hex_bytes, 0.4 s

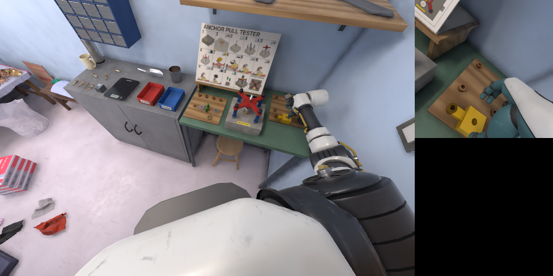R 463 635 563, -1 100 0, 24 0 97, 61, tips 15 9 125, 24 85 126, 6 85 125, -10 40 66, -22 39 59. Base. Camera 1537, 0 85 52, 100 0 0

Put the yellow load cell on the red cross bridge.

7DA7F88968057EF85C5A2800800800800800800800800800800800800800800800800800800
